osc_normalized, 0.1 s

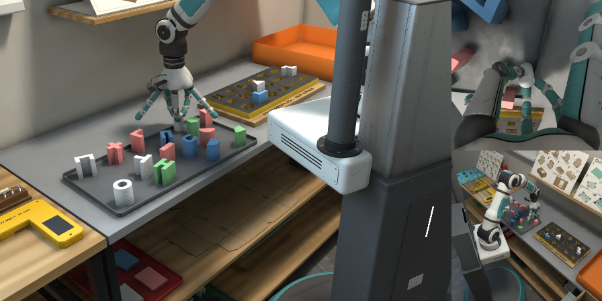R 511 302 837, 0 0 -100, 89 -45 0, 27, tips 0 -20 146, 110 -36 132, 13 17 147, -13 18 147, -110 -36 132. Base. Camera -677 764 1410, 78 -41 -48, -47 -88 -2

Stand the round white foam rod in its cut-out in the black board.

[-0.001, 0.000, 0.075, 0.000, 0.000, 0.000, 0.71, 0.000, 0.000, 0.000, 0.000, 0.000, 0.000, 0.000, 0.000, 0.000, 0.000, 0.000, 0.000, 0.011, 0.002, 0.010, 0.000, 0.000, 0.000]
